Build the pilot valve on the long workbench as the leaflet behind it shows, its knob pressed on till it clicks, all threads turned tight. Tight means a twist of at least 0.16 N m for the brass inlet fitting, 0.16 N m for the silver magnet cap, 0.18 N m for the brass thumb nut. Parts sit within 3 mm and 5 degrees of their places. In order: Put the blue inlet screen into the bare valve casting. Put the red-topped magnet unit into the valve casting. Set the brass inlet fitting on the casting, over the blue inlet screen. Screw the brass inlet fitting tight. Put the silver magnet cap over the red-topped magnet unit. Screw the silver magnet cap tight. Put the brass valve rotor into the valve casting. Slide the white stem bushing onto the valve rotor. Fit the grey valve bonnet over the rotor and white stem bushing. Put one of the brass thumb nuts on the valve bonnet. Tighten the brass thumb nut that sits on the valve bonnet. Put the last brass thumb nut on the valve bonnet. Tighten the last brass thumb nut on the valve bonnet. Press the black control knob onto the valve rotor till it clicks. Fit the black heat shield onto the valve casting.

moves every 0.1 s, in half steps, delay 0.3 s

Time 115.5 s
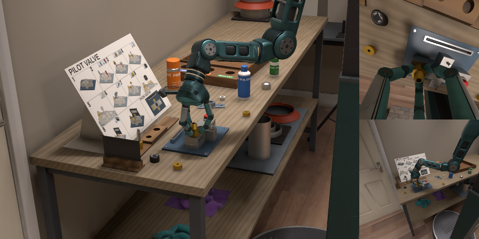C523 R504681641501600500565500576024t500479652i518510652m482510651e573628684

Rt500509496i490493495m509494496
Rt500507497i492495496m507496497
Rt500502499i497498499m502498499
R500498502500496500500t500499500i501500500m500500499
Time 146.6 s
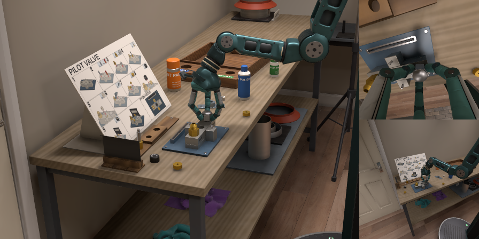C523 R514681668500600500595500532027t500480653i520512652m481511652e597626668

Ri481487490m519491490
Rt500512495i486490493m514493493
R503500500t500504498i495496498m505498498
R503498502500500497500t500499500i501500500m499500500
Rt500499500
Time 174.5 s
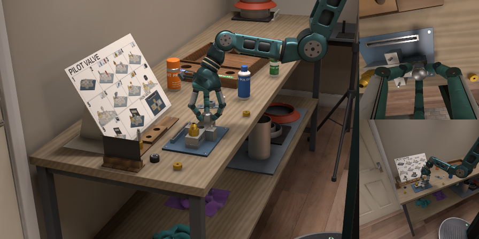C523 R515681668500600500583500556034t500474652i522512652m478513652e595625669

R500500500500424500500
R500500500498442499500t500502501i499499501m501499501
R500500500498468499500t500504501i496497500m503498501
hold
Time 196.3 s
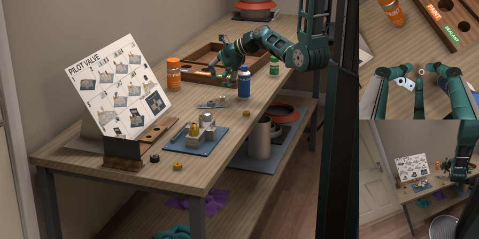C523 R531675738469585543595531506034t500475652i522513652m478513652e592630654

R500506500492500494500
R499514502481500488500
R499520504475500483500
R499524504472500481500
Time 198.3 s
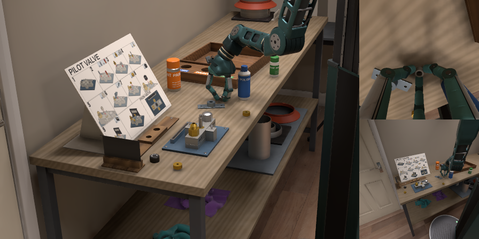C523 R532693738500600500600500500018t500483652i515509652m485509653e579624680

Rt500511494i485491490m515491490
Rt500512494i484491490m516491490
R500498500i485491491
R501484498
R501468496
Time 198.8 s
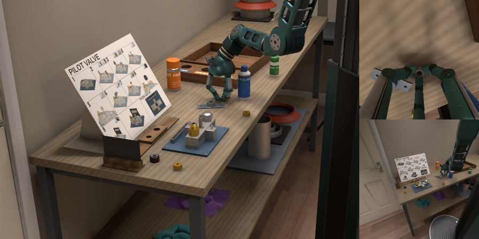C523 R532694738500600500600500500014t500485651i514508652m487507652e579624680

R496458482505496504500
R489456461508492509500
R481462430515484514500
R474470409519478517500
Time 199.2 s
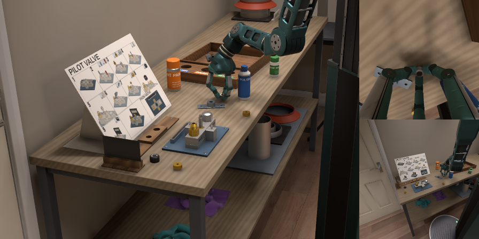C523 R532692738500600500600500500013t500485651i513508652m488507652e579625680

R465474398518474519500
R459474400514472518500
R453474403511470516500
R451474406509470512500
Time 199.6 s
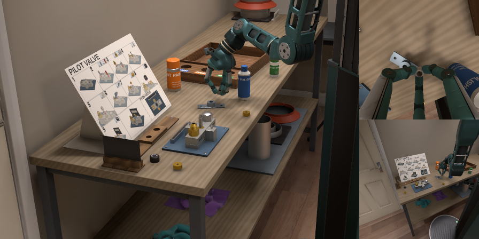C523 R528683726491599509599508510013t500485651i513508652m488507652e585628666

R452474405505470506500
R457476401502468501500
R463476398498468496500
R468476397495468491500
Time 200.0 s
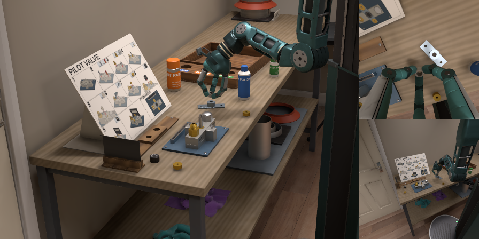C523 R519677706478596515594516531013t500485651i513508652m488507652e592630654

R471474397493466487500
R477474399493466482500
R486476401493468479500
R495478405493470477500
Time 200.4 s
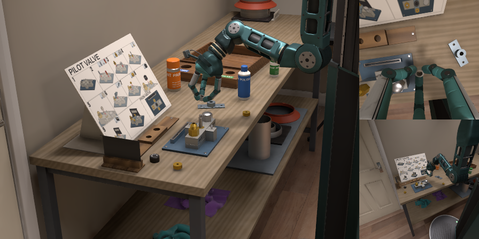C523 R512673688477597512586515549013t500485651i513508652m488507652e594630653

R502484413494474475500
R505494425494478478500
R505510454495486486500
R503520482
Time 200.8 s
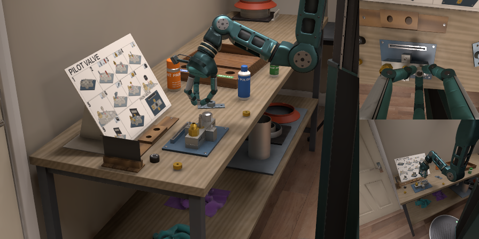C523 R508667665490599503572506569013t500485651i513508652m488507652e587629656

R501516498
R500508503500500500500
R499504502
hold
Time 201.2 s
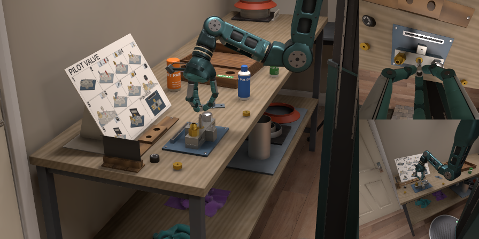C523 R509668654500600500565500576013t500485651i513508652m488507652e583629656

R498502499
hold
hold
hold
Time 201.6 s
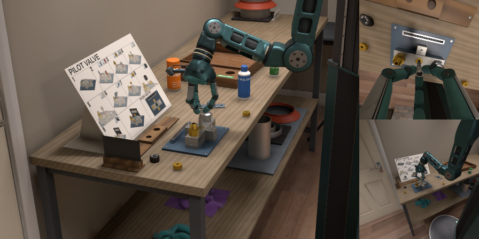C523 R509670655500600500565500576013t500485651i513508652m488507652e583629656

R500502500
R500504500
R501512498
R501520498
R501526498
R500526500
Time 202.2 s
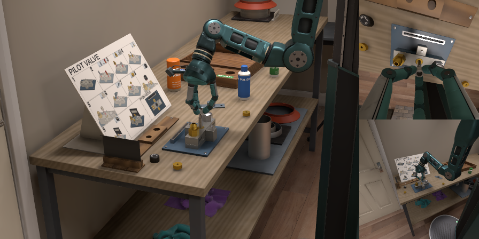C523 R509670655500600500565500576013t500485651i513508652m488507652e583629656

R502516501i485490491m515492491
Ri485490491
R500500500i485490491
Ri485490491
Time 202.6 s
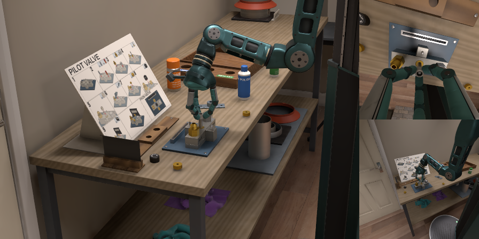C523 R509675654500600500565500576013t500485651i513508652m488507652e584629656

Ri485490491
Ri485490491
R500504500i485490491
R500512500i485490491
R500520500i485490491
R500524500i485490491
R500524500i485490491
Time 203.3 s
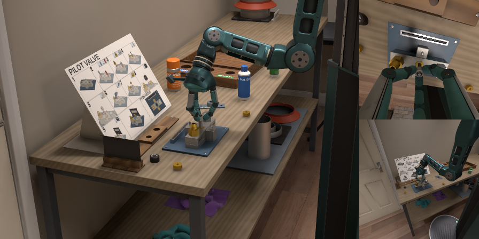C523 R509676654500600500565500576013t500485651i513508652m488507652e585629656

R500522500i485490491
R500516500t500505498i492495496m508496496
Rt500499500i499500500m501500500
R500502500i501500500m499500500
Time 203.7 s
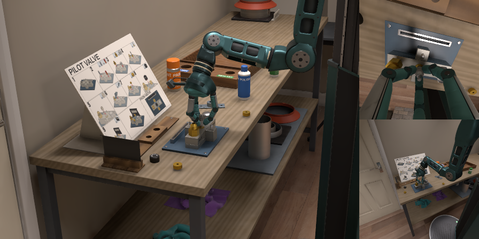C523 R509680654500600500565500576013t500485651i513508652m488507652e585629655

Rt500499500i501501500m499501500
Rt500499500i502501500m498501500
Rt500498500i503502500m497502500
Rt500497500m497502500
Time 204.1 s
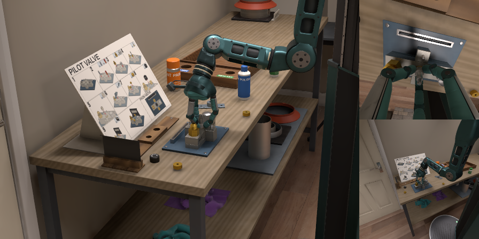C523 R509682654500600500565500576016t500483652i515508652m486508652e585629655

Ri503502500m497502500
Rt500497500
Rt500497500m498501501
R500492500i502501501m498501501
R500478500
R499454507502500501500t500493501i506504501m492505501
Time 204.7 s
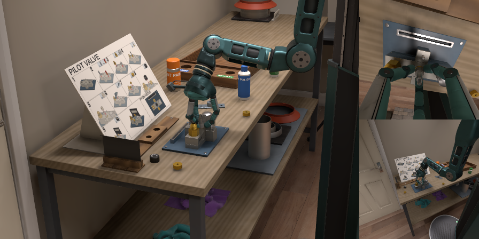C523 R509682654500600500565500576022t500481651i517510651m484509651e585629655

R505434519503500502500t500492501i507504500m491505500
R513440545507500508500t500493501m493504500
R523470576512500514500i504502500
R530496599517500518500
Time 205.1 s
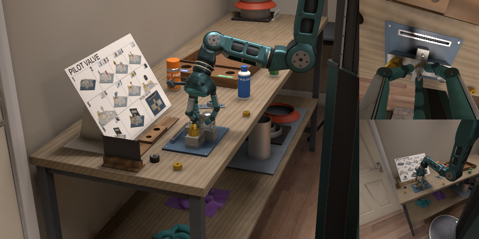C523 R509678655500600500565500576028t500477651i520511652m481511652e585629656

R534506607521500519500t500499500
R532508608521500519500
R531510607521500519500
R530510609521500519500
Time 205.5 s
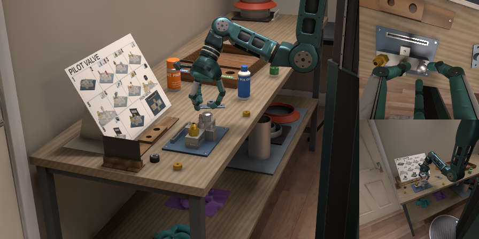C523 R513670669491599508565500576042t500471652i526515652m474515652e590630655

R531508607521500519500
R531508607521500519500
R531508607521500519500
R526516594518500516500
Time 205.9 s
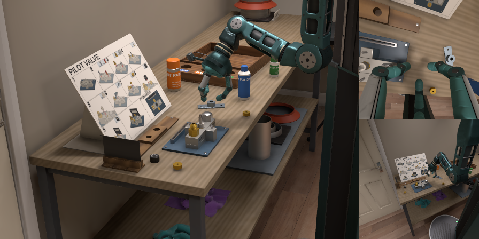C523 R518672688479596519565499576043t500470652i526515652m474515652e595630652

R519526570513500513500
R511532541508500506500
R504530518
R500522503
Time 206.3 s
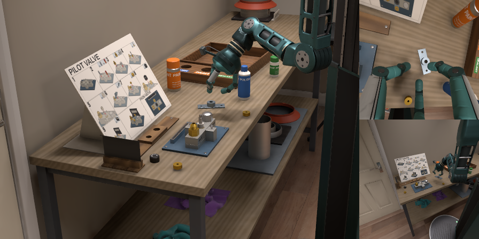C523 R525674713465588533565497576043t500470652i526515652m474515652e593630653

R501512498
hold
hold
hold
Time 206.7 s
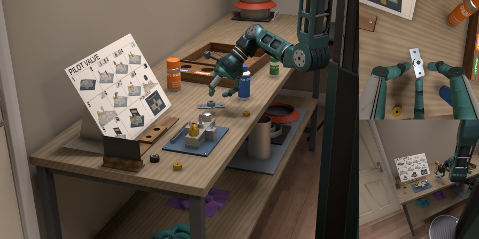C523 R526679718463586536565497576043t500470652i526515652m474515652e593630654

R494504505492500491500
R487510510482500481500
R483512515475500473500
R483514515474500472500
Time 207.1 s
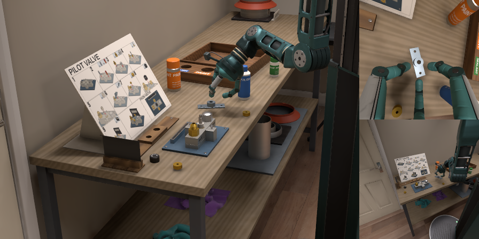C523 R527680718463586536565497576043t500470652i526515652m474515652e593630654

R482514517472500471500
R483518515472500471500
R485524513472500474500
R487532513476500476500t500503500i498499500m502499500
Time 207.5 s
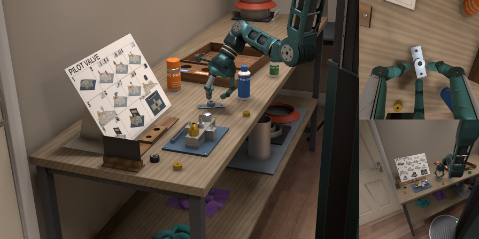C523 R524683720479596520565498576043t500470652i526515652m474515652e585629665

R491534508483500482500t500505500i496498500m504498500
R495532504492500491500
R500522500t500505500i496498500m504498500
R500508500500498500500t500505500i496498500m504498500
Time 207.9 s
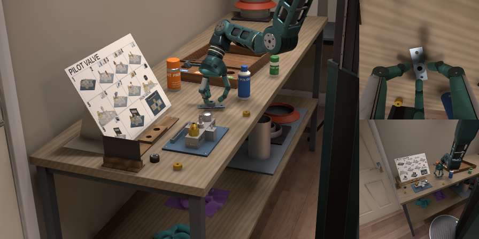C523 R521689723498600502564500577041t500471652i525515652m475515652e574623680

Rt500505500i496498500m504498500
R501500498500500500500t500505500i496498500m504498500
Rt500505500i496498500m504498500
Rt500499500i501500500m502499500
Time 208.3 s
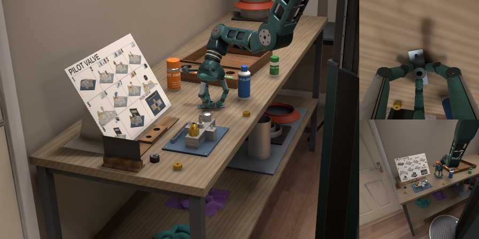C523 R521692723500600500564500577030t500478652i521512652m479512652e570621684

R500502500t500507497i491495496m509495496
Rt500514493i481489490m517490490
Rt500515493
Rt500513494i483490491
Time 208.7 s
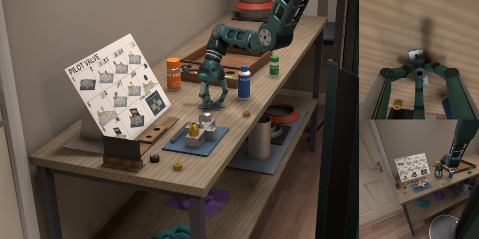C523 R521692723500600500564500577027t500479653i520512653m482511653e570621684

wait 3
R500502500
hold
Rt500514494i482489490m517491491
Rt500516492i480488488m519489489
Rt500518491i478487486m521488487
R500492500i476486485m522487486
R500476500t500516492i480488488m519489489
R499462489500502500500t500514494i482489491m517490491
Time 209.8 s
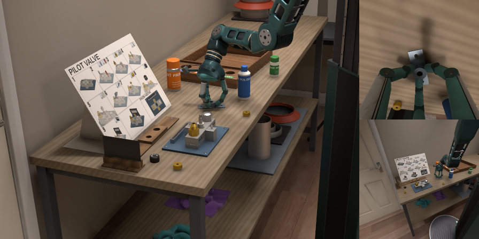C523 R521692723500600500564500577023t500481652i519511652m483510652e570621684

R495454471500504500500t500513494i484490491m515491492
R491454443500508500500i483490491m517491491
R485460415500514500500t500516492i480488488m519489489
R483466398500518500500t500518491i478487486m521488487
